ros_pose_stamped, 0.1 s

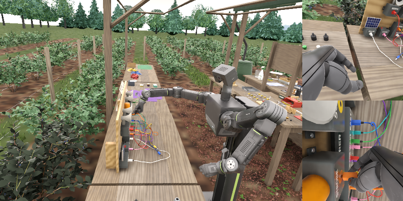R 682 -306 1037, 65 62 -43, -19 -41 -89, 0, tips 6 34 102, 13 51 106, 5 38 53, -8 36 47, -18 35 43. L 269 368 1023, -5 -75 -66, -98 -9 17, 11, tips 13 -23 105, 13 -57 106, 5 -37 62, -9 -33 55, -18 -33 50. Base. Camera 653 1235 1739, -7 -93 -35, -100 6 5
right_pose: {position: {x: 0.6820, y: -0.3057, z: 1.0368}, orientation: {x: -0.802, y: 0.265, z: -0.252, w: 0.473}}
right_gripper: {position: 0.0000}
right_thumb: {thumb_x: 0.0062, thumb_y: 0.0339, thumb_z: 0.1021}
right_index: {index_x: 0.0128, index_y: 0.0515, index_z: 0.1062}
right_middle: {middle_x: 0.0051, middle_y: 0.0383, middle_z: 0.0528}
right_ring: {ring_x: -0.0083, ring_y: 0.0358, ring_z: 0.0470}
right_little: {little_x: -0.0183, little_y: 0.0352, little_z: 0.0426}
left_pose: {position: {x: 0.2685, y: 0.3679, z: 1.0226}, orientation: {x: 0.695, y: -0.589, z: 0.246, w: 0.332}}
left_gripper: {position: 0.0114}
left_thumb: {thumb_x: 0.0127, thumb_y: -0.0225, thumb_z: 0.1047}
left_index: {index_x: 0.0126, index_y: -0.0566, index_z: 0.1057}
left_middle: {middle_x: 0.0054, middle_y: -0.0365, middle_z: 0.0624}
left_ring: {ring_x: -0.0086, ring_y: -0.0334, ring_z: 0.0551}
left_little: {little_x: -0.0177, little_y: -0.0326, little_z: 0.0497}
base: {forward: 0.0000, left: 0.0000, turn_left: 0.000}

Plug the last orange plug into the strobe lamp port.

right_pose: {position: {x: 0.6897, y: -0.3040, z: 1.0366}, orientation: {x: -0.802, y: 0.265, z: -0.254, w: 0.472}}
right_thumb: {thumb_x: 0.0153, thumb_y: 0.0562, thumb_z: 0.0916}
right_index: {index_x: 0.0190, index_y: 0.0210, index_z: 0.0908}
right_ring: {ring_x: -0.0084, ring_y: 0.0359, ring_z: 0.0469}
right_little: {little_x: -0.0177, little_y: 0.0344, little_z: 0.0430}
left_pose: {position: {x: 0.2705, y: 0.3680, z: 1.0220}, orientation: {x: 0.695, y: -0.588, z: 0.245, w: 0.333}}
left_thumb: {thumb_x: 0.0127, thumb_y: -0.0226, thumb_z: 0.1047}
left_index: {index_x: 0.0126, index_y: -0.0562, index_z: 0.1056}
left_middle: {middle_x: 0.0054, middle_y: -0.0365, middle_z: 0.0627}
left_ring: {ring_x: -0.0087, ring_y: -0.0334, ring_z: 0.0552}
left_little: {little_x: -0.0174, little_y: -0.0326, little_z: 0.0497}
base: {forward: 0.0002, left: -0.0001, turn_left: 0.001}
